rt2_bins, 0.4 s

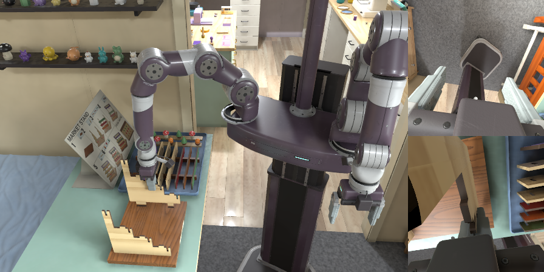R 296 -438 134, 0 0 -100, -91 -42 0, 6. L 269 251 313, 0 0 -100, 43 -90 0, 94. Base. Camera 999 246 1054, -69 -43 -59, -51 86 -4

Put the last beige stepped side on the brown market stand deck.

0 128 127 124 128 128 128 255 128 128 128 128 128 128 0 128 128 128
